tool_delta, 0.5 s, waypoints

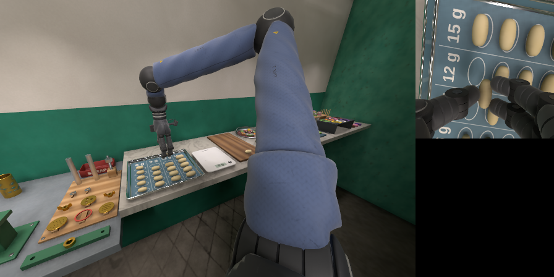R -216 334 619, 1 100 0, 56 0 -83, 11, tips 0 -17 176, 15 16 178, -15 16 178. Base. Head -56 22. Camera 406, 0 38 92, 100 0 0

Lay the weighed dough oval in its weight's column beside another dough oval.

R445477540500500513489t500503499i500497499m500498499 B500500500
